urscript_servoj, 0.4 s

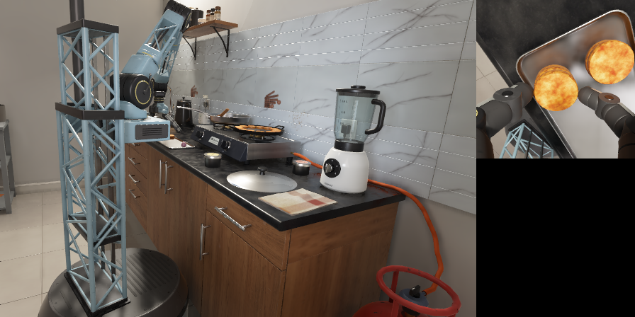R joints -23 40 35 111 -36 40 121, 451 472 872, 1 -1 -100, 77 -64 1, 52, tips 0 -39 176, 30 124 157, 0 37 178, -30 124 157. Torso joints 480. Base. Camera -464 -1168 1157, 68 69 -23, 72 -69 7
servoj([-0.4062, 0.6982, 0.6152, 1.9430, -0.6300, 0.7040, 2.1068])
rq_move(168)
set_thumb([0.000, -0.039, 0.176])
set_index([0.030, 0.124, 0.157])
set_middle([0.000, 0.037, 0.178])
set_ring([-0.030, 0.124, 0.157])
set_torso([0.480])
set_base([0.000, 0.000, 0.0000])

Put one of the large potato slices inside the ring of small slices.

servoj([-0.4052, 0.7056, 0.6163, 1.9441, -0.6427, 0.6974, 2.1173])
rq_move(195)
set_thumb([0.000, -0.034, 0.175])
set_index([0.030, 0.121, 0.160])
set_middle([0.000, 0.031, 0.177])
set_ring([-0.030, 0.121, 0.160])
